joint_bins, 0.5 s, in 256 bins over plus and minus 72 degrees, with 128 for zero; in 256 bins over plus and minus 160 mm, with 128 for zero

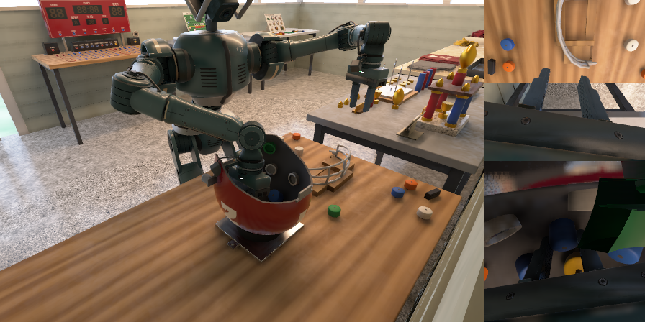R joints 93 25 -109 81 -98 77 -40, 556 -158 78, 16 -18 -97, -98 -15 -14, 34. L joints 115 58 -102 97 -76 97 -49, 463 308 262, 1 -1 -100, -100 -3 -1, 40. Torso joints 320. Base. Camera 1020 -420 556, -76 41 -51, 48 88 0

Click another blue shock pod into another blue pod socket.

128 129 128 128 127 127 127 113 128 128 128 128 128 128 128 92 128 128 128 128
